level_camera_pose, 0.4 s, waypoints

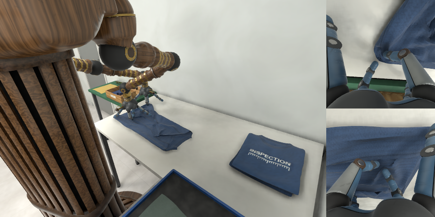R -308 672 1160, 1 99 17, 5 -17 98, 19, tips 0 -18 178, 145 0 159, 0 21 179, -146 0 157. L -205 671 1415, 0 100 10, 2 10 -100, 28, tips 0 24 179, 144 0 160, 0 -24 179, -146 0 157. Base. Camera 694, -4 47 88, 100 8 0
R423668540501599517505483598019t500500500i500500500m500500500r500500500 L449668604500600510502510400028t500500500i500500500m500500500r500500500 B500500500

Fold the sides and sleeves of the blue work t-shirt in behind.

R423668540501599517505483598024t500496502i502500499m499500500 L450668605500599510502510401029t500501501i503500497
